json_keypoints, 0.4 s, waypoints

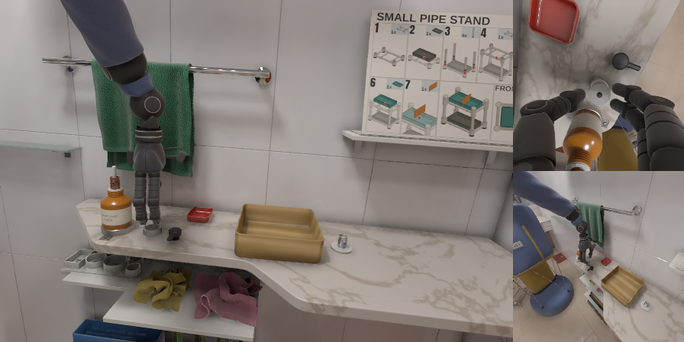R 564 218 60, 1 1 -100, 4 -100 -1, 44, tips 0 -34 176, 15 32 178, -15 32 178. Camera 702 -460 345, 17 95 -25, 98 -16 7
{"arm": {"points": [563.6, 217.5, 179.7, 563.2, 250.1, 59.9, 565.6, 186.4, 59.6], "thumb": [0.0, -34.0, 176.5], "index": [15.2, 32.3, 177.7], "middle": [-15.2, 32.1, 177.9]}}

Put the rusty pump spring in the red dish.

{"arm": {"points": [545.6, 193.6, 246.7, 567.6, 232.6, 130.8, 540.7, 174.7, 124.0], "thumb": [0.0, -33.5, 176.4], "index": [15.2, 32.2, 177.6], "middle": [-15.2, 31.7, 177.8]}}
